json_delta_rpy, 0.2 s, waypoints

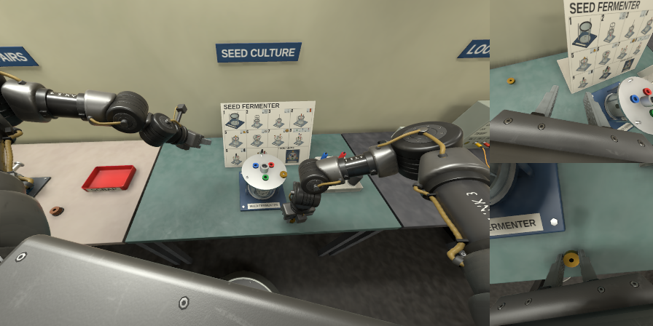R 420 -125 14, 1 -1 -100, 37 -93 1, 27. L 577 280 245, 67 -23 -71, -33 -94 0, 49. Base. Camera 126 15 685, 63 13 -76, 20 -98 0

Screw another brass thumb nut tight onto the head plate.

{"right": {"position": {"x": 0.2, "y": 0.1, "z": 6.9}, "rotation": {"roll": 0.1, "pitch": 0.1, "yaw": 0.0}, "grip": 0.00}}
